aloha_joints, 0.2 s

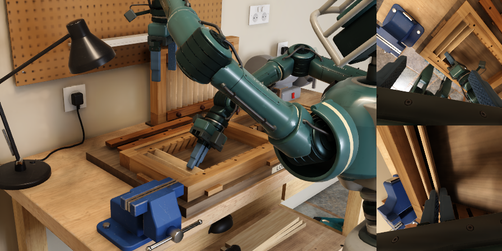R joints 104 -5 -108 84 -67 33 -100, 394 237 69, -1 64 -77, 0 -77 -64, 5. L joints 152 46 -125 81 127 -110 59, 420 318 347, 0 0 -100, 50 -87 0, 110. Torso joints 352. Base. Camera -411 1038 621, 67 -65 -36, -69 -72 2
[2.647, 0.796, -2.179, 1.419, 2.219, -1.911, 1.029, 1.00, 1.813, -0.092, -1.892, 1.471, -1.163, 0.572, -1.748, 0.04, 0.352, 0.000, 0.000, 0.000]

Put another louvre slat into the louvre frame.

[2.647, 0.795, -2.180, 1.418, 2.219, -1.911, 1.029, 1.00, 1.805, -0.106, -1.897, 1.455, -1.168, 0.569, -1.748, 0.00, 0.352, 0.000, 0.000, 0.000]
